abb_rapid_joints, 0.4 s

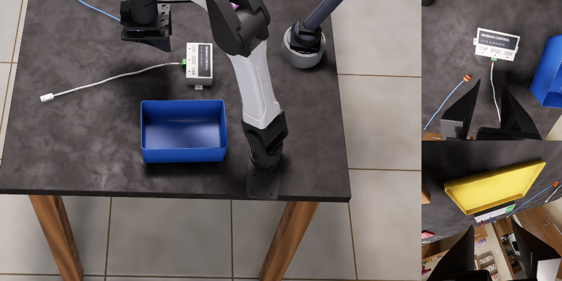R joints -30 -19 127 48 51 -37, 315 -346 119, 59 39 -71, -34 91 22, 75. L joints 32 21 85 77 87 39, 310 100 100, -8 -1 -100, -11 99 0, 45. Camera 172 1020 1308, 1 -49 -87, -99 -13 6
T_ROB_R: MoveAbsJ [-29.9,-19.2,127.1,47.8,50.8,-36.6], vmax, fine, tool0;
T_ROB_R: g_MoveTo 75.0;
T_ROB_L: MoveAbsJ [32.4,21.0,85.2,77.2,87.3,38.6], vmax, fine, tool0;
T_ROB_L: g_MoveTo 44.7;

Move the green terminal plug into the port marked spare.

T_ROB_L: MoveAbsJ [32.6,20.9,85.2,77.2,89.3,39.1], vmax, fine, tool0;
